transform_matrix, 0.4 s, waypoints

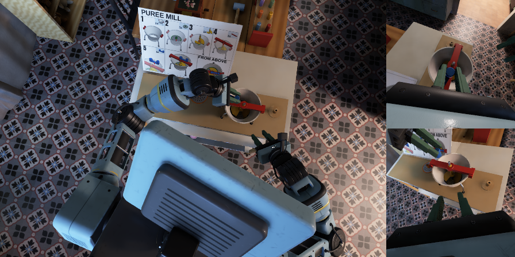R 483 -160 195, 51 48 -71, 69 -73 0, 34. L 595 -27 194, 24 -68 -69, -95 -33 0, 21. Base. Camera 265 27 1073, 17 7 -98, 38 -93 0
right matrix: 0.521 0.686 0.508 0.483 0.487 -0.728 0.483 -0.160 0.701 -0.004 -0.713 0.195; gripper: 0.034
left matrix: 0.224 -0.946 0.235 0.595 -0.656 -0.325 -0.681 -0.027 0.721 -0.002 -0.693 0.194; gripper: 0.021
base: 0.000 0.000 0.000

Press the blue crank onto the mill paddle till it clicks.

left matrix: 0.224 -0.946 0.236 0.596 -0.656 -0.325 -0.681 -0.054 0.721 -0.002 -0.693 0.191; gripper: 0.000
